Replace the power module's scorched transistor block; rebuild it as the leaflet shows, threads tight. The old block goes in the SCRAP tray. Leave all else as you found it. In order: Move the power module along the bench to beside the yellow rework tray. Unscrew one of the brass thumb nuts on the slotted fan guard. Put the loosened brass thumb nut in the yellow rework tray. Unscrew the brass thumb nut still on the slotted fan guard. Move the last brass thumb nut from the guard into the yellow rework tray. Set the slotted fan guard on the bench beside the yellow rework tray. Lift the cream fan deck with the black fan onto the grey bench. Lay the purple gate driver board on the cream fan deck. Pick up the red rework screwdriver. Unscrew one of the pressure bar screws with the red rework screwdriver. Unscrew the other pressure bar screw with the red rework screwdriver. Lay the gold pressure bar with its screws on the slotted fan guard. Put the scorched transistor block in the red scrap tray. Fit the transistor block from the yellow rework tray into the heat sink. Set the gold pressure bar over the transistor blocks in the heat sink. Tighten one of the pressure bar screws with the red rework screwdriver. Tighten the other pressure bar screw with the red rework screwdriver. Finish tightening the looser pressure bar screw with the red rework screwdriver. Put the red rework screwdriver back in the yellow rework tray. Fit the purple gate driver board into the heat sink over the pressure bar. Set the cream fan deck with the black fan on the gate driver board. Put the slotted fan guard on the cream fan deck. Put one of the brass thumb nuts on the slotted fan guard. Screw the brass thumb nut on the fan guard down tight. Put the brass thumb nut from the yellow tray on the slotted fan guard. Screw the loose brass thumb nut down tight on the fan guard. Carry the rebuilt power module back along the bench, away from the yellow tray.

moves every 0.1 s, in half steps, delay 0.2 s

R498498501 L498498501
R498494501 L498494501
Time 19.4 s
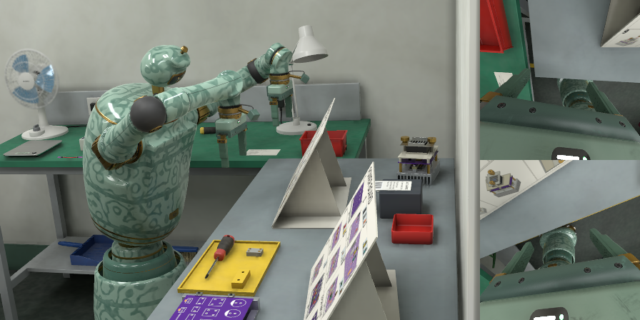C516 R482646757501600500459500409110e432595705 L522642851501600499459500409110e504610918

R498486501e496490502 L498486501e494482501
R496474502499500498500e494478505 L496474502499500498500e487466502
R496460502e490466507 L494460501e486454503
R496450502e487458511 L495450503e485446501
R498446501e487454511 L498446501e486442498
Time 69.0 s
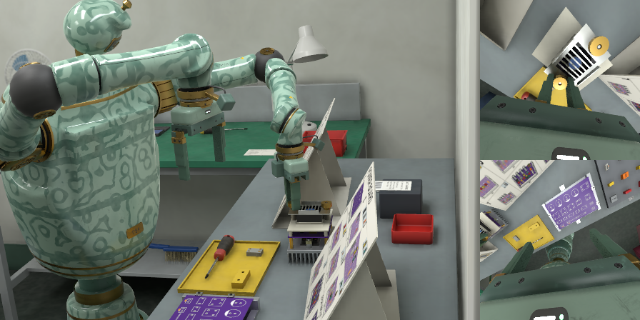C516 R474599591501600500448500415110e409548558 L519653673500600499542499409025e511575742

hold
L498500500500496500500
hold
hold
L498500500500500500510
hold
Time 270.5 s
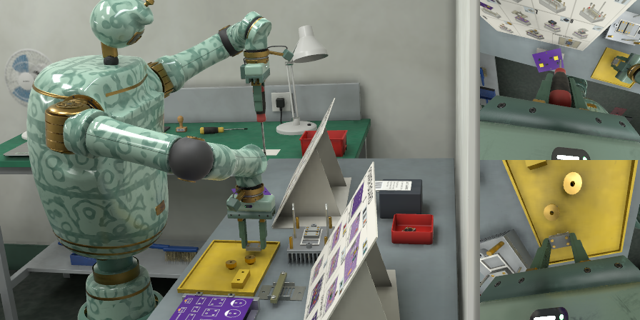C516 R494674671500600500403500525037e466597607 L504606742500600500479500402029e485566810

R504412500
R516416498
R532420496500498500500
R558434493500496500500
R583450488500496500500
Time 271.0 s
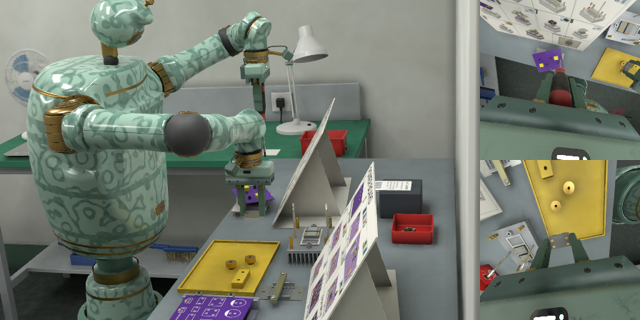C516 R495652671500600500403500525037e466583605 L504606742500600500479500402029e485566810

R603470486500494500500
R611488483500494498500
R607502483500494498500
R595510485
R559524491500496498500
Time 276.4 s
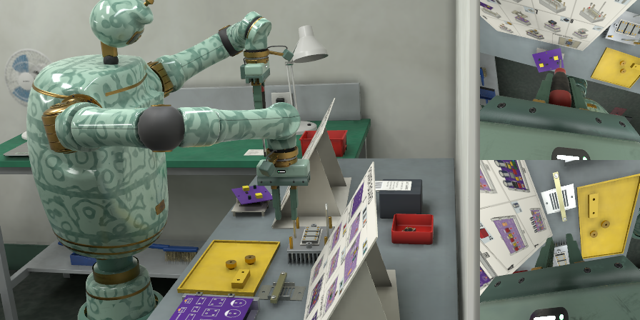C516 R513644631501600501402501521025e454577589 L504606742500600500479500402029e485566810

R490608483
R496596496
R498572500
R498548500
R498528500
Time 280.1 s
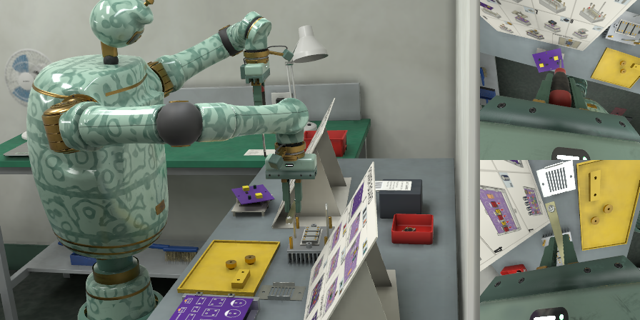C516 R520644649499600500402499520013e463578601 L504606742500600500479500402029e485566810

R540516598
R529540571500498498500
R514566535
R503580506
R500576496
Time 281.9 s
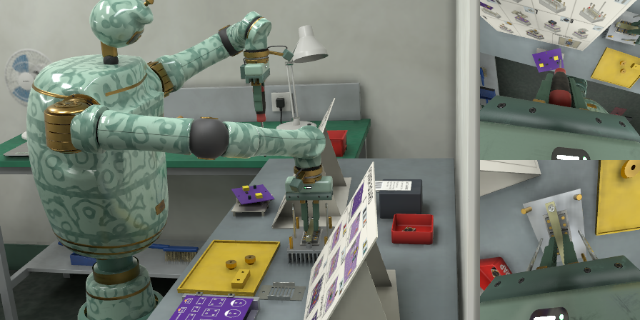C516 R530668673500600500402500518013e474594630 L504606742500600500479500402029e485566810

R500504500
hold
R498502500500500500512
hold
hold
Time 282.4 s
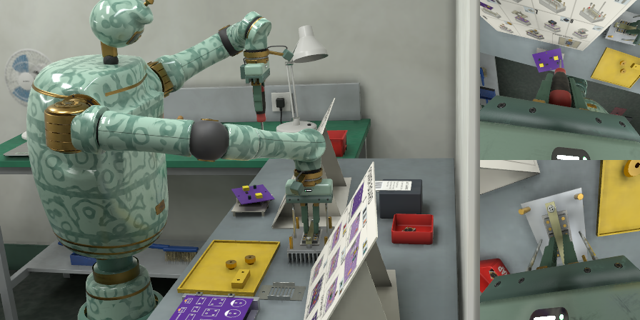C516 R530669673500600500402500518013e474595630 L504606742500600500479500402029e485566810

hold
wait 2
R500484498
R500466500
R500442500
R498424500
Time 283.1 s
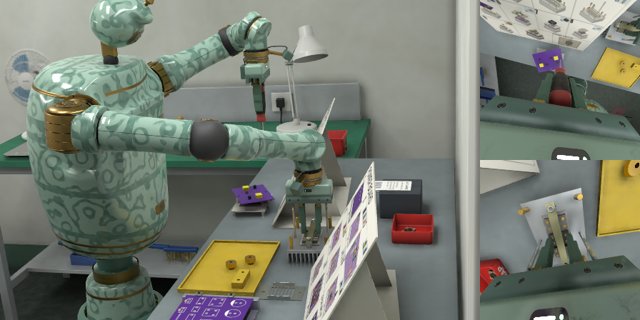C516 R530669673500600500402500518025e474595630 L504606742500600500479500402029e485566810

R500408500
R500406500
R498422500
R498444500
R498470500
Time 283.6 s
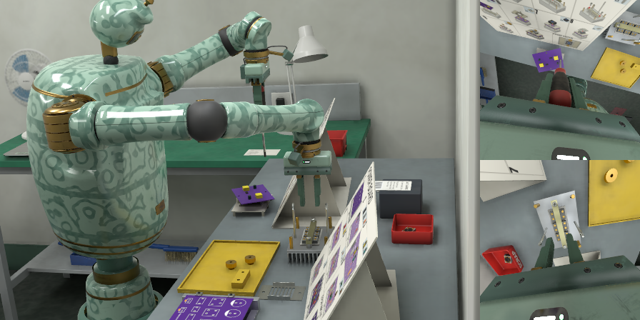C516 R530649673500600500402501518025e474582627 L504606742500600500479500402029e485566810

hold
hold
hold
B500498495
B501491483
R500498498 B502482466
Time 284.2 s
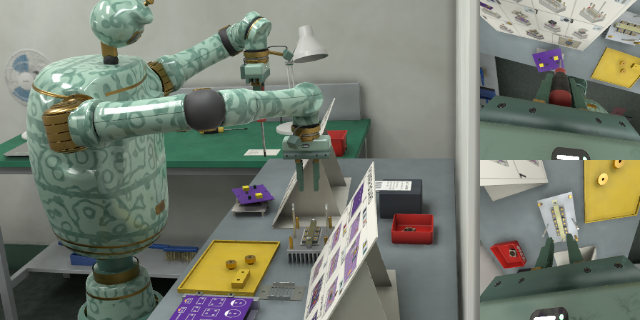C516 R530642673500600500402500518025e474578627 L504606742500600500479500402029e485566810

B502474451
B502468439
B503465433
B503466434
B502469440
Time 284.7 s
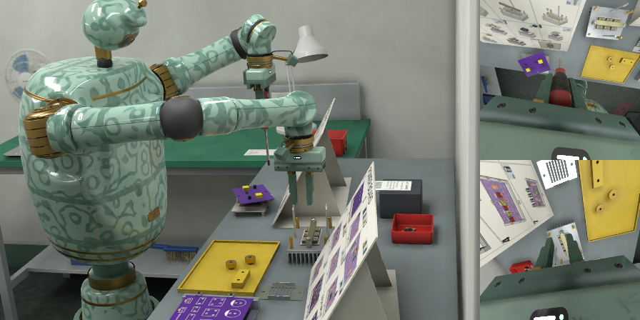C516 R522642645500600499405500531025e461578608 L506606717500600500466500406029e496566787

B502474451
B502483467
B501492485
hold
hold
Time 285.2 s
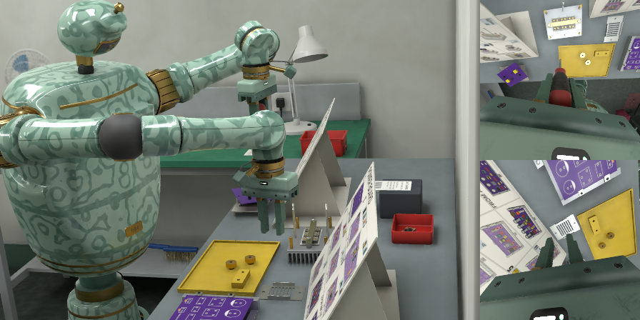C516 R505642608500600500413500549025e438578583 L502605681500600501449501414029e507566753

hold
hold
hold
hold
L519506484500488500500
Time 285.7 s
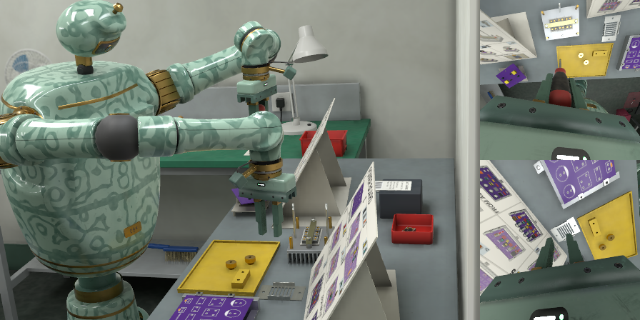C516 R504642607500600500413500549025e437578582 L502605680500600500448500414029e507566751

L539516461500474500500
L562526439501462502500
L577530425501452502500
L586534421500448500500
L581538425499450498500
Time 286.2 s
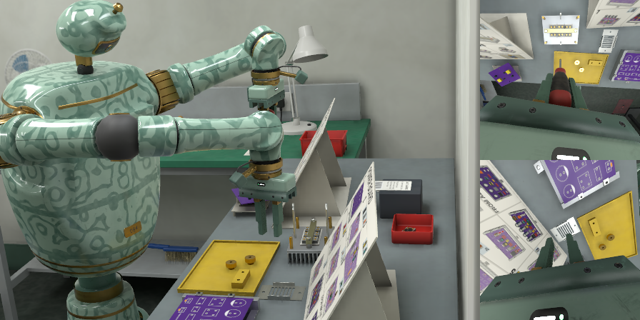C516 R504642607500600500413500549025e437578583 L510609674499600501463500407029e510566745

L558552445499464498500
L530562470499480498500
L511554490499490498500
L502536499
L500518500
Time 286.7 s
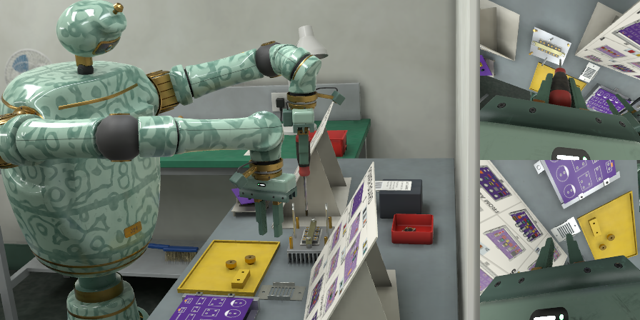C516 R505642607500600500413500549025e437578583 L527621658497600501497501400029e514571728

hold
hold
hold
hold
L496518495500494500500
L494536492500490500500
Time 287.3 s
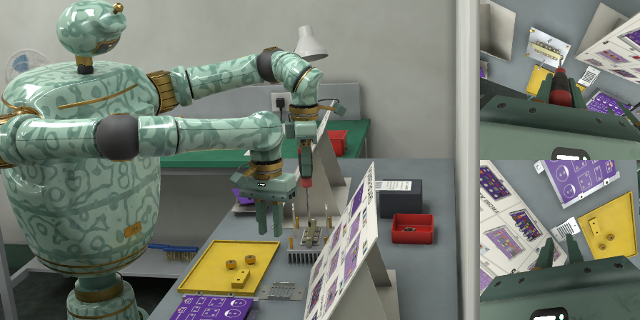C516 R504642607500600500413500549025e437578583 L527626657498600501499501400029e514574728

L495538494
L497524499498500501500
L498510501498516501500
L498506501500530500500e502520499
L500504500500524500500
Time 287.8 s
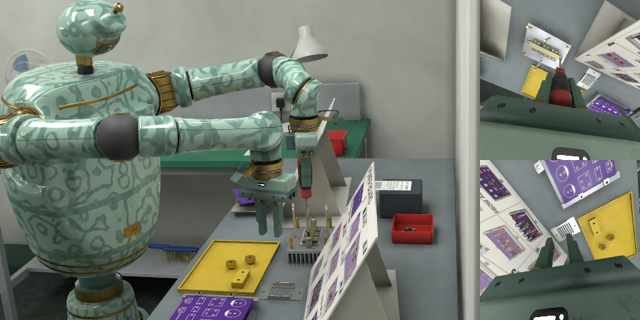C516 R504642607500600500413500549025e437578583 L527632656497600501503501400029e515577727

hold
hold
hold
L500504500498538501500
L500504500498576501500
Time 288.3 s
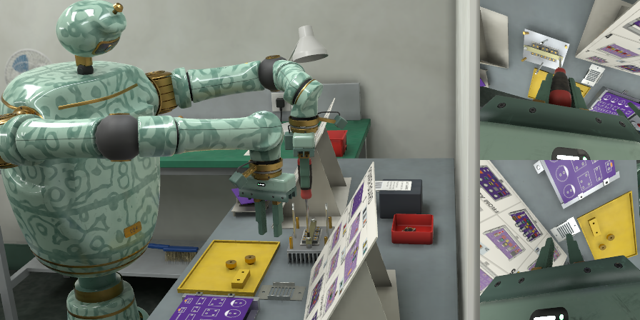C516 R504642607500600500413500549025e437578583 L527633656497600501489501401029e515579727

L498504501498604501500
L498504501498614501500
L500504500498620501500
L500504500496622502500
L500504500496622502500
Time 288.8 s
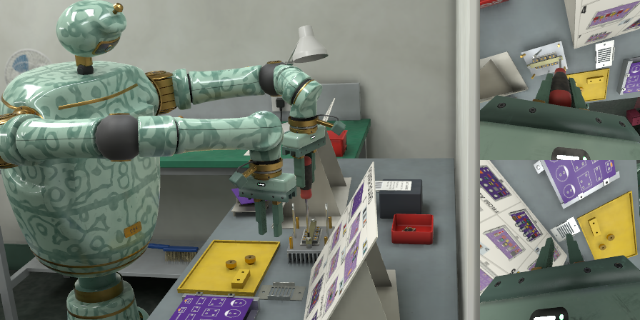C516 R504642607500600500413500549025e437578583 L527633656498600502430501429029e515583726

L500504500496622502500
L500504500498622501500e497538499
L499504498498620501500
L499504498498620501500
L499504498497622504500e494544496
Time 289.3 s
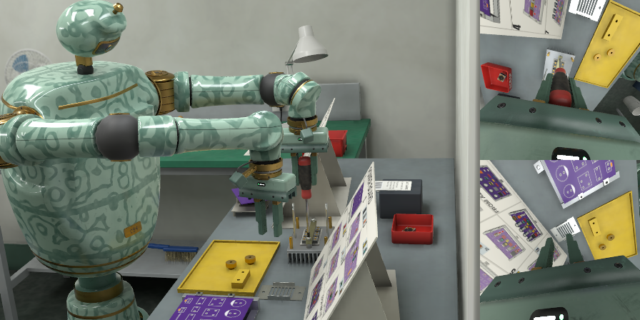C516 R504642607500600500413500549025e437578583 L527633656501600502404500529029e515591726

L500504500497622504500
L499504498496622502500
L497504499496622502500e496528500
L497504499498620501500e496516502
L497504499499620503500e497508504
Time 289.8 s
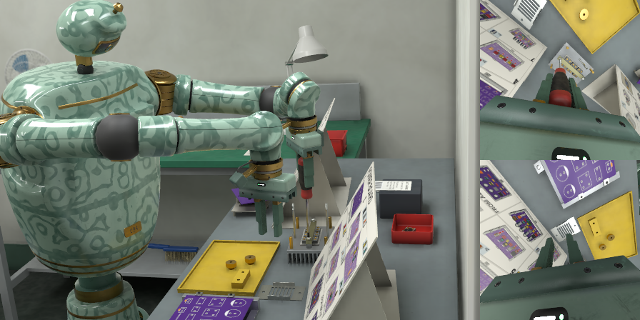C516 R504642607500600500413500549025e437578583 L527633656502600501481500598029e514600724

L497504499499622503500e497508504
L498504501499622503500e499508503
L498504501499622503500e499508503
L500504500499622503500e499506503
L498502501499618503500e499502503
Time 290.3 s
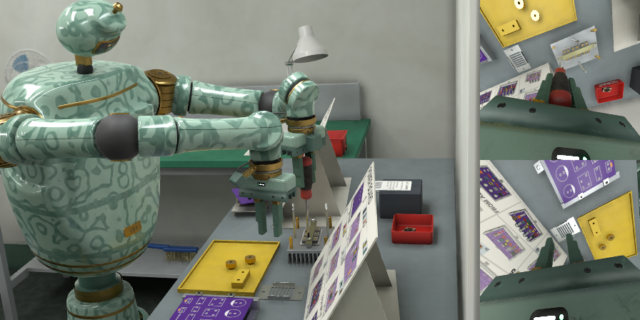C516 R504642607500600500413500549025e437578583 L527633656502600499578500563029e514601724

L498498501499600503500
L500494500500570500500
L500490500500514500500
L498486501499460498500
L498490501499416498500
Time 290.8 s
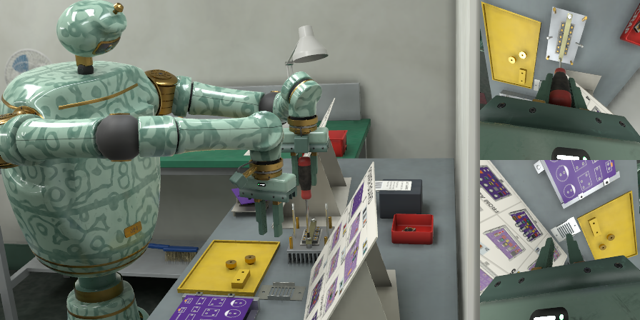C516 R505642607500600500413500549025e437578583 L527633656499600498597501476029e513602724

L500494500500392500500
L500498500500382500500
L501498502501380497500
L499498503501382497500
L498498501499380498500
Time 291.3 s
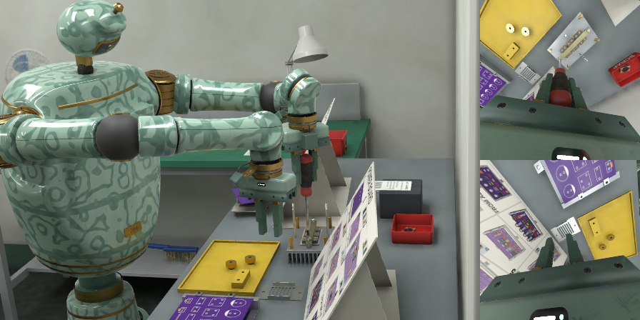C516 R505642607500600500413500549025e437578583 L527631656500600498589501546029e515595726

L498498501500380500500e501480502
L499498503500380500500
L498498501502380499500
L498498501502382499500
L498496501502382499500
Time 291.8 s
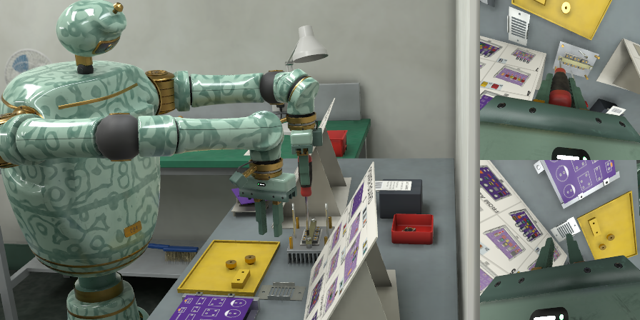C516 R504642607500600500413500549025e437578583 L527631656502600499501501600029e515588728

L498498501501380497500
L498498501501380497500
L498498501499382498500
L498498501500380500500
L498498501500380500500
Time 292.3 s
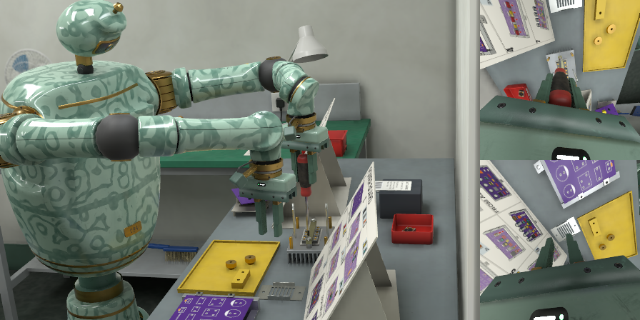C516 R504642607500600500413500549025e437578583 L527631656501600502412500548029e515579727

L498498501502380499500
L498498501502380499500
L498498501499382498500
L497498499499384498500
L497498499500396500500
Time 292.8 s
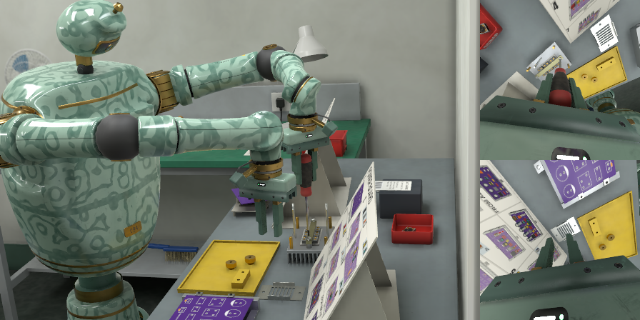C516 R504642607500600500413500549025e437578583 L527631656499600502417500444029e514571726

L500496500500414500500
L500496500500450500500
L498498501500482500500
hold
hold
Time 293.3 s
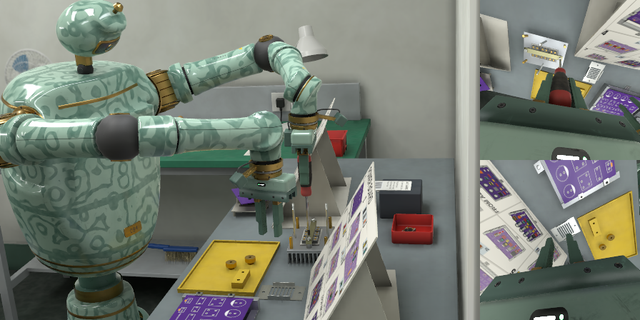C516 R504642607500600500413500549025e437578583 L527631656498600500484500401029e513566726

L499502503500500500500
L499508503
L499510503500502500500
L500510500500508500500
L500506500500520500500
